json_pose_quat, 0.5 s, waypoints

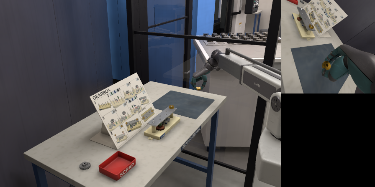R 628 -489 139, 0 1 -100, 83 55 1, 24, tips 16 28 122, 23 67 123, 6 67 122, -8 29 64, -17 31 56. Base. Camera 22 999 778, 53 -75 -39, -82 -57 -3
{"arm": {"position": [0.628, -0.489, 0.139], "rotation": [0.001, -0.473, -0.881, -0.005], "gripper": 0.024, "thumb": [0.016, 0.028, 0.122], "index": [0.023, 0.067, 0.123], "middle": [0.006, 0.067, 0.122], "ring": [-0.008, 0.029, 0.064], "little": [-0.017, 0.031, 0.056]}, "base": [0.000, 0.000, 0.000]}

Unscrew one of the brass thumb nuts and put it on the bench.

{"arm": {"position": [0.624, -0.520, 0.050], "rotation": [-0.002, -0.522, -0.853, -0.002], "gripper": 0.010, "thumb": [0.017, 0.045, 0.117], "index": [0.023, 0.060, 0.121], "middle": [0.006, 0.058, 0.119], "ring": [-0.008, 0.029, 0.063], "little": [-0.016, 0.031, 0.057]}}
